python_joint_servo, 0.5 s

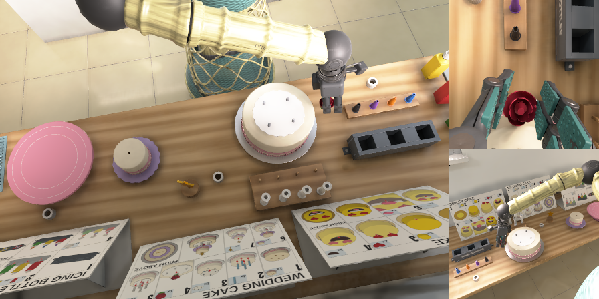R joints 115 17 66 101 -72 -55 9, 708 157 127, 11 25 -96, 93 -37 1, 39. Torso joints 545. Base. Camera 1046 -216 915, -33 3 -94, 25 97 -6
arm.servo_j([2.006, 0.289, 1.158, 1.766, -1.254, -0.960, 0.155])
arm.gripper.move(0.039)
torso.move(0.545)
base.move(0.000, 0.000, 0.000)

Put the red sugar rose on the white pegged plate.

arm.servo_j([2.130, 0.465, 1.101, 1.909, -1.247, -0.990, 0.346])
arm.gripper.move(0.030)
